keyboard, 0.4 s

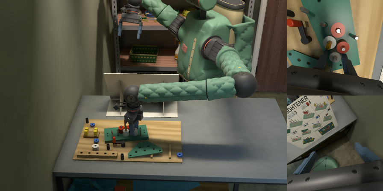R -102 811 1958, -18 90 -39, -91 0 41, 110. L -69 1092 1430, 0 100 0, 39 0 92, 40. Base. Camera 1140, -1 53 85, 100 2 0

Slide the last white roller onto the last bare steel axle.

L> a1 r41 q8 x6
